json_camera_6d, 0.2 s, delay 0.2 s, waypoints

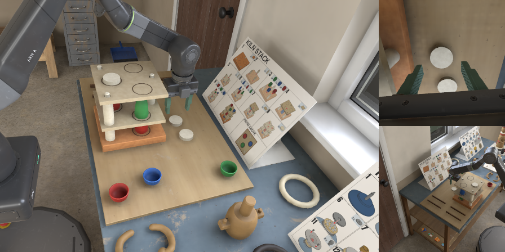R -42 -63 1039, -13 74 66, 90 -19 39, 66. Base. Camera 724, 13 -74 -66
{"arm": {"position": [-0.042, -0.063, 1.039], "rotation": [-0.411, -0.645, 0.644, 0.902, -0.187, 0.388], "gripper": 0.066}, "base": [0.000, 0.000, 0.000]}

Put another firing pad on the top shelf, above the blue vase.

{"arm": {"position": [-0.047, -0.042, 1.059], "rotation": [-0.411, -0.645, 0.644, 0.902, -0.190, 0.387], "gripper": 0.066}, "base": [0.000, 0.000, 0.000]}
